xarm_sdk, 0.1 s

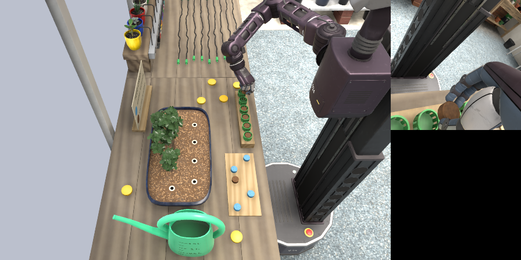R 309 -234 121, 0 0 -100, -71 71 0, 22, tips 13 21 105, 20 54 106, 5 55 106, -8 35 49, -18 34 45. Base. Camera 533 683 1060, 0 -60 -80, -100 1 -1
arm.set_servo_cartesian([308.6, -234.5, 121.5, -179.9, 0.1, -135.1])
arm.set_gripper_position(227)
arm.move_thumb(12.7, 20.6, 104.7)
arm.move_index(20.3, 53.9, 105.8)
arm.move_middle(5.4, 55.5, 105.5)
arm.move_ring(-8.1, 34.8, 49.5)
arm.move_little(-17.8, 33.9, 45.0)
base.move(0.0, 0.0, 0.0)

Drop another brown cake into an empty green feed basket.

arm.set_servo_cartesian([308.9, -234.4, 111.1, -179.8, 0.1, -135.2])
arm.set_gripper_position(72)
arm.move_thumb(12.9, 27.1, 103.5)
arm.move_index(19.7, 51.3, 105.4)
arm.move_middle(5.2, 51.8, 104.1)
arm.move_ring(-8.2, 34.7, 49.6)
arm.move_little(-18.2, 34.5, 44.4)
base.move(0.0, 0.1, 0.0)
